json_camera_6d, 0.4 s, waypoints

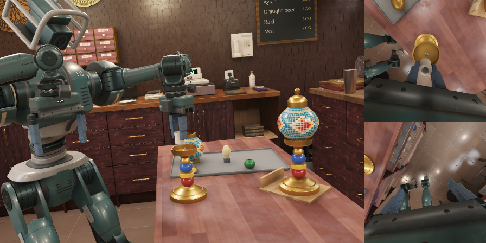R -300 54 832, 8 98 18, -64 19 -74, 110. L -9 41 1020, 9 98 20, 64 10 -76, 28. Base. Camera 430, -8 -98 -18
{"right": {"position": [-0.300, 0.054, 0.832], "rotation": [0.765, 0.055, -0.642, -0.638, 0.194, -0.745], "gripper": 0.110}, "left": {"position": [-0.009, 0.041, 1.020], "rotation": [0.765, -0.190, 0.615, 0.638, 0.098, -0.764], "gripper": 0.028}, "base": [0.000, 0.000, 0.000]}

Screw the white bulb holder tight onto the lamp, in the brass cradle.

{"right": {"position": [-0.299, 0.055, 0.832], "rotation": [0.765, 0.055, -0.642, -0.638, 0.194, -0.745], "gripper": 0.110}, "left": {"position": [-0.002, 0.041, 1.025], "rotation": [0.765, -0.190, 0.615, 0.638, 0.098, -0.764], "gripper": 0.018}, "base": [0.000, 0.000, 0.000]}
